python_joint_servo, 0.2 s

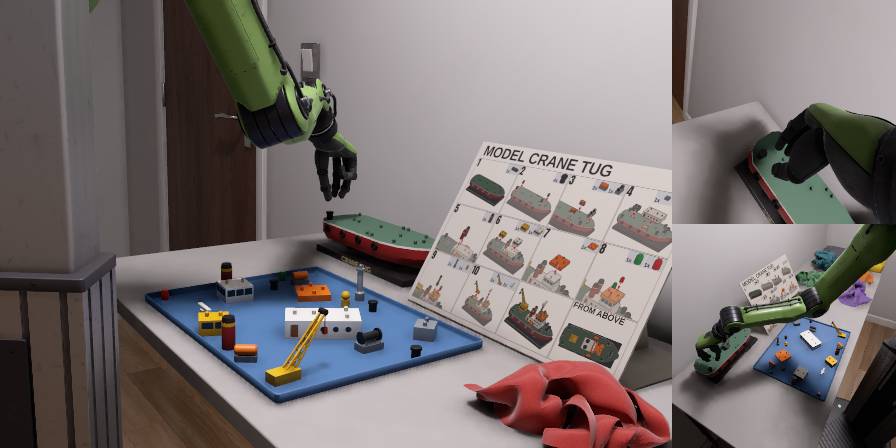R joints 17 21 79 -62 31, 573 -372 131, 3 -4 -100, 85 -52 4, 19, tips 16 30 125, 24 63 125, 6 63 125, -10 40 66. Torso joints 870. Base. Camera -916 -421 397, 98 3 -22, 3 -100 2
arm.servo_j([0.288, 0.371, 1.380, -1.085, 0.545])
arm.gripper.move(0.019)
arm.move_thumb(0.016, 0.030, 0.125)
arm.move_index(0.024, 0.063, 0.125)
arm.move_middle(0.006, 0.063, 0.125)
arm.move_ring(-0.010, 0.040, 0.066)
torso.move(0.870)
base.move(0.000, 0.000, 0.000)

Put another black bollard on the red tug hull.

arm.servo_j([0.099, 0.401, 1.611, -1.087, 0.578])
arm.gripper.move(0.018)
arm.move_thumb(0.015, 0.030, 0.124)
arm.move_ring(-0.010, 0.041, 0.066)
